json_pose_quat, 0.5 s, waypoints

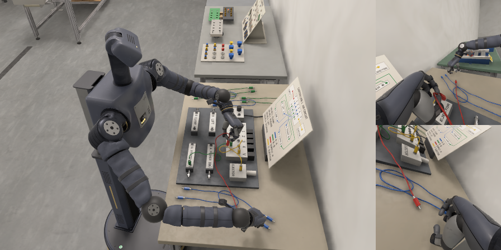R 639 -205 35, -1 1 -100, 50 87 0, 13, tips 17 27 106, 17 66 108, 7 44 74, -10 41 66, -21 39 59. L 483 101 202, -5 -53 -85, -83 50 -26, 0, tips 18 -37 105, 19 -56 107, 6 -45 63, -10 -43 56, -22 -41 51. Base. Camera 649 -961 1250, -24 71 -66, 96 29 -4
{"right": {"position": [0.639, -0.205, 0.035], "rotation": [0.008, -0.257, -0.966, -0.003], "gripper": 0.013, "thumb": [0.017, 0.027, 0.106], "index": [0.017, 0.066, 0.108], "middle": [0.007, 0.044, 0.074], "ring": [-0.010, 0.041, 0.066], "little": [-0.021, 0.039, 0.059]}, "left": {"position": [0.483, 0.101, 0.202], "rotation": [0.151, 0.447, -0.851, 0.230], "gripper": 0.000, "thumb": [0.018, -0.037, 0.105], "index": [0.019, -0.056, 0.107], "middle": [0.006, -0.045, 0.063], "ring": [-0.010, -0.043, 0.056], "little": [-0.022, -0.041, 0.051]}, "base": [0.000, 0.000, 0.000]}

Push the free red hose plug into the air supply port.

{"right": {"position": [0.609, -0.171, 0.037], "rotation": [0.064, -0.440, -0.895, -0.031], "thumb": [0.017, 0.028, 0.106], "ring": [-0.010, 0.041, 0.065]}, "left": {"position": [0.483, 0.101, 0.203], "thumb": [0.018, -0.042, 0.103], "index": [0.020, -0.050, 0.104], "ring": [-0.010, -0.044, 0.055], "little": [-0.021, -0.041, 0.051]}}
